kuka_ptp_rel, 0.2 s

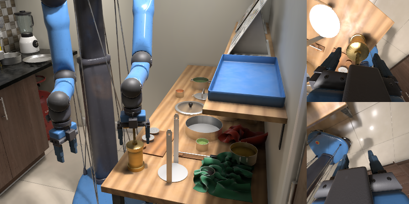R joints 20 -2 103 0 -101 -48, 399 -332 104, 0 0 -100, 47 -88 0, 59. L joints -36 26 70 0 -96 8, 491 -87 129, 0 0 -100, -48 -88 0, 94. Torso joints 765. Base. Camera 1388 -537 740, -78 47 -41, 53 85 -2

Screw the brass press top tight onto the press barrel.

L: PTP_REL {A1 0.03, A2 -0.33, A3 0.28, A4 0.12, A5 0.46, A6 5.26}
L: GRIP(68.8)
